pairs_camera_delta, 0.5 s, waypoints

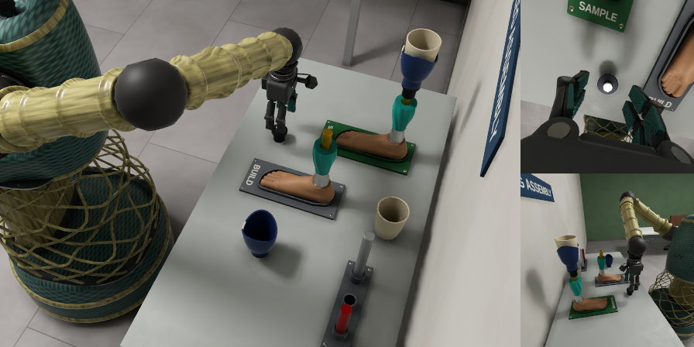R 54 -151 1493, 1 60 80, -37 74 -56, 68. Base. Camera 1192, 0 -60 -80

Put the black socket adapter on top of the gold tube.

position x=-1 y=+33 z=+41 rotation rx=+0.0 ry=-0.1 rz=+0.0 | base forward=+0 left=+0 turn_left=+0.0
